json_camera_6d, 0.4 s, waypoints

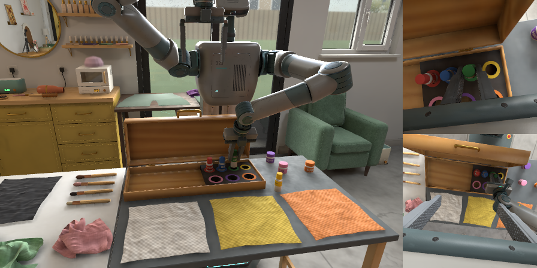R 7 -268 951, -1 93 36, 99 -5 15, 128. L 145 103 1179, -8 70 71, 99 -5 15, 26. Base. Camera 600, 1 -93 -36
{"right": {"position": [0.007, -0.268, 0.951], "rotation": [-0.155, -0.357, 0.921, 0.988, -0.047, 0.148], "gripper": 0.128}, "left": {"position": [0.145, 0.103, 1.179], "rotation": [-0.139, -0.716, 0.684, 0.987, -0.046, 0.153], "gripper": 0.026}, "base": [0.000, 0.000, 0.000]}

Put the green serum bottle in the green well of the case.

{"right": {"position": [0.007, -0.268, 0.951], "rotation": [-0.155, -0.356, 0.922, 0.988, -0.046, 0.149], "gripper": 0.128}, "left": {"position": [0.146, 0.113, 1.183], "rotation": [-0.139, -0.716, 0.684, 0.987, -0.045, 0.153], "gripper": 0.019}, "base": [0.000, 0.000, 0.000]}
